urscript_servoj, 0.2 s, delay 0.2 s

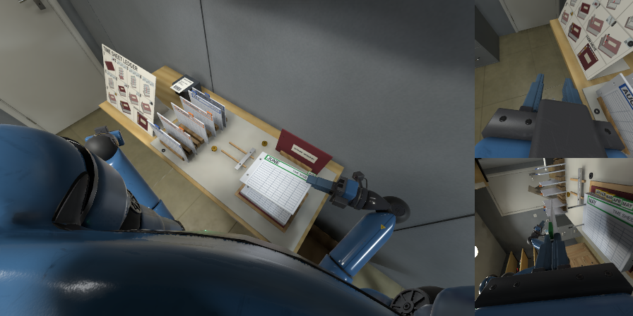R joints 29 -6 122 -92 110 23, 387 -147 194, 20 96 -18, -2 -18 -98, 4. L joints 55 0 135 0 -80 -15, 350 601 204, 47 67 -58, 70 -68 -21, 36. Torso joints 652. Base. Head 17 60. Camera 95 19 741, 48 14 -86, 29 -96 0
servoj([0.5078, -0.1115, 2.1277, -1.6125, 1.9171, 0.3936]) # right
rq_move(244) # right
servoj([0.9632, 0.0020, 2.3574, 0.0057, -1.4030, -0.2671]) # left
rq_move(156) # left
set_torso([0.652])
set_base([0.000, 0.000, 0.0000])
set_head([0.2905, 1.0415])

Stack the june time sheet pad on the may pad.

servoj([0.5285, -0.1356, 2.0066, -1.6468, 1.9251, 0.2867]) # right
rq_move(255) # right
servoj([0.9627, 0.0017, 2.3576, 0.0049, -1.4028, -0.2667]) # left
set_base([0.000, 0.000, -0.0002])
